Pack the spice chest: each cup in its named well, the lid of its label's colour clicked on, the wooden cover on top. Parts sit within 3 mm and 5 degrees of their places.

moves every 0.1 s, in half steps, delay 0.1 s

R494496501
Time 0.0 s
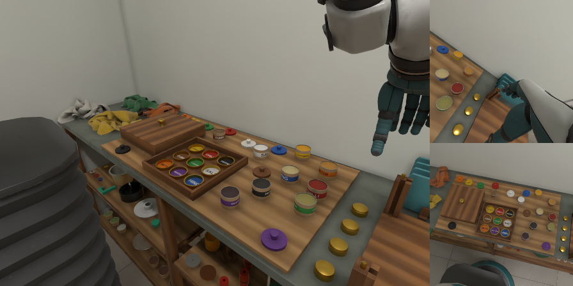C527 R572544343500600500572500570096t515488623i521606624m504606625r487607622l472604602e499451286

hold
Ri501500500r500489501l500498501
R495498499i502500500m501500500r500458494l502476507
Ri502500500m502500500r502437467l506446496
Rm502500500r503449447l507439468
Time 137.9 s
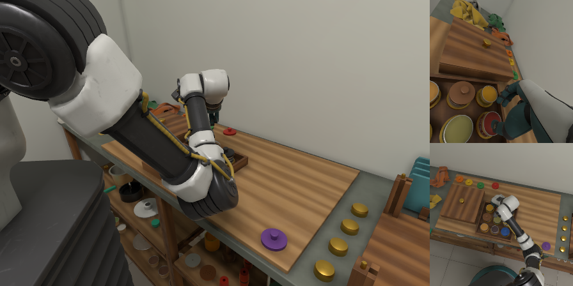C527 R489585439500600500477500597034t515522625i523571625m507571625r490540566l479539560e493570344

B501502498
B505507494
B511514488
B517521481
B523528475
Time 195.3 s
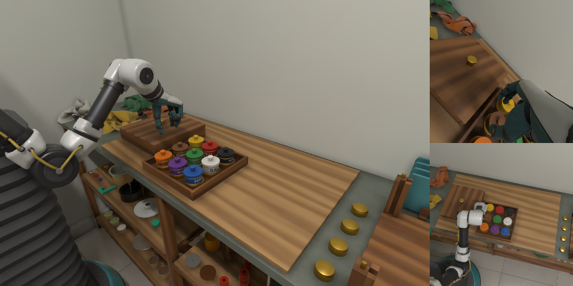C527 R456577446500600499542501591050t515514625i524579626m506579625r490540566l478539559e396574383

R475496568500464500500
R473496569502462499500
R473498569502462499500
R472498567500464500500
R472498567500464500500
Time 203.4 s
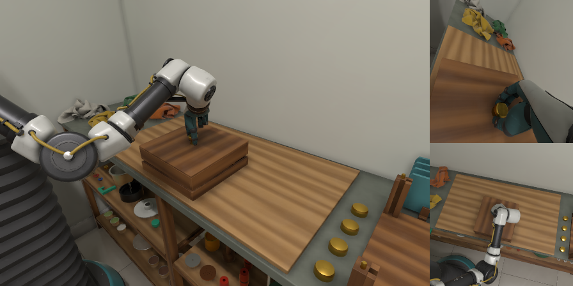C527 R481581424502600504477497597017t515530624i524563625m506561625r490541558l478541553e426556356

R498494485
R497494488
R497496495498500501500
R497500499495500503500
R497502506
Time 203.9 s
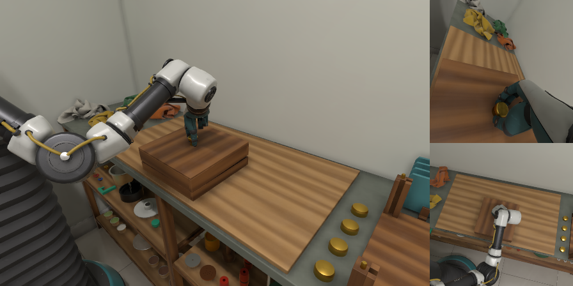C527 R481582422500600502477498597017t515531624i524564626m506562625r490541558l478541553e426556355

R498500513496500500500
R497498511
R496496505
hold
hold
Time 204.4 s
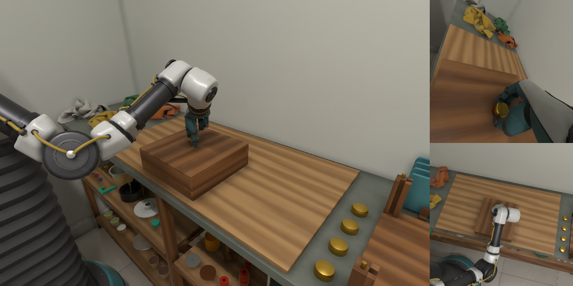C527 R481583423500600500477500597018t515530624i524564626m506561625r490542558l478541553e425557358

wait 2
R497498499t501505499i500496499r500501500
R497496499t500502500i500499500m500499500
Rt500499500i500501500m500501500r500499500
Rt500497500i500503500m500504500r500499500
Rt500495500i500505500m500506500
Rt500483500i500517500m500519500r500500503l500499502
Rt500474500i499526500m500523501r500499504l500499504
Rt500477500m500524500
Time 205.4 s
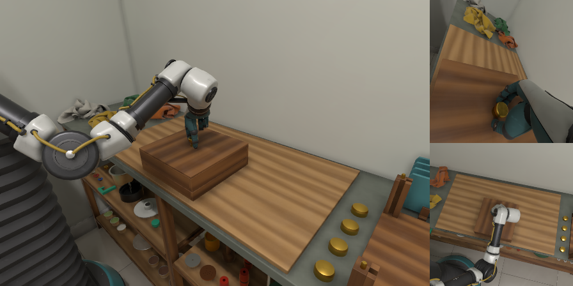C527 R481583423500600500477500597051t515514625i524581626m506579626r491541560l478540555e426557358

Ri500512499l500500503
Rr500500502
Rl500500502
Rr500500502
R497494502r500500502
hold
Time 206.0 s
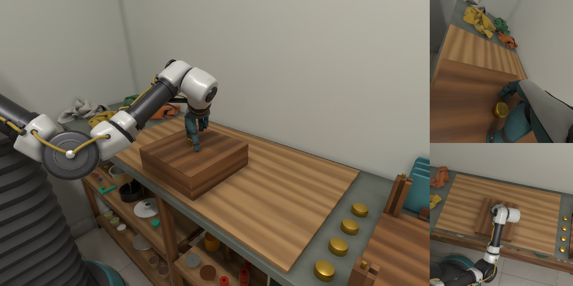C527 R481583424500600500477500597078t514500625i524593625m506593625r491540564l478540558e426557358

R497494499r500500502l501499501
hold
R497492499
R496480500
R497464499
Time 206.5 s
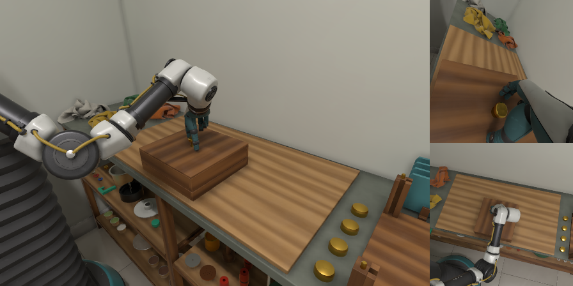C527 R480581424500600500477500597078t514500625i524593625m506593625r491540566l479539559e426556358

R497444499
R497430495
R494418485
R492418474
R490434462
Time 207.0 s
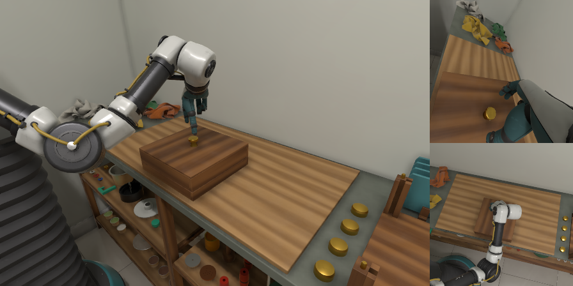C527 R480564421501600500477500597078t514500625i524593625m506593625r491540566l479539559e431550354

R488456456
R490478462
R491488473
R494496485
hold
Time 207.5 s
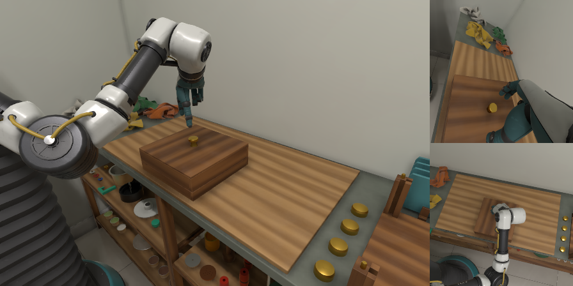C527 R478558412500600500477500597078t514500625i524593625m506593625r491540566l479539559e433544342

hold
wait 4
R496498500
hold
hold
hold
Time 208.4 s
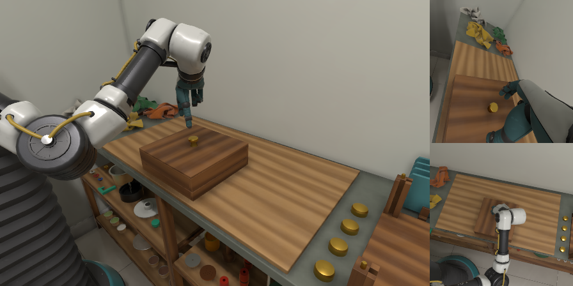C527 R478559412500600500477500597078t514500625i524593625m506593625r491540566l479539559e432544341

hold
hold
hold
hold
hold
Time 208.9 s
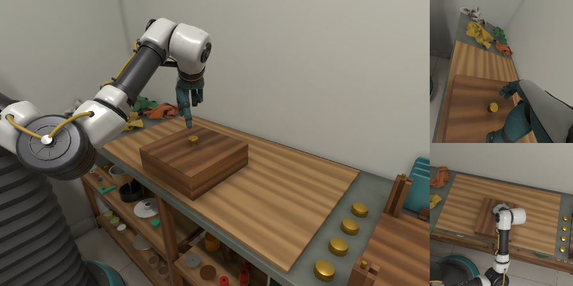C527 R478559412500600500477500597078t514500625i524593625m506593625r491540566l479539559e433544341

hold
hold
hold
hold
hold
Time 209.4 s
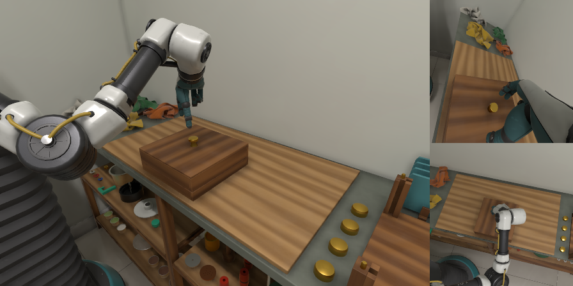C527 R478559412500600500477500597078t514500625i524593625m506593625r491540566l479539559e433544341

done
